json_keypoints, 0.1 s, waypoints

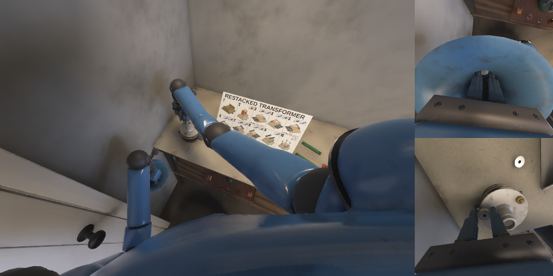R 682 -66 105, 0 0 -100, -75 -67 0, 29. L 400 146 53, 0 0 -100, -65 -76 0, 13. Base. Head -17 57. Camera 97 -21 798, 52 -16 -84, -30 -96 0
{"right": {"points": [682.3, -66.4, 225.3, 700.2, -50.1, 105.2, 664.0, -82.6, 105.3]}, "left": {"points": [400.3, 146.0, 173.1, 389.3, 133.1, 53.2, 411.0, 158.2, 53.1]}, "base": [0.0, 0.0, 0.000], "head": [-0.301, 0.999]}

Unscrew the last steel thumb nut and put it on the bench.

{"right": {"points": [681.6, -66.8, 225.1, 706.0, -65.6, 105.2, 657.4, -67.4, 105.1]}, "left": {"points": [400.5, 145.9, 173.2, 387.9, 131.1, 53.3, 412.8, 160.0, 53.2]}, "base": [-0.2, 0.4, 0.000], "head": [-0.288, 0.999]}
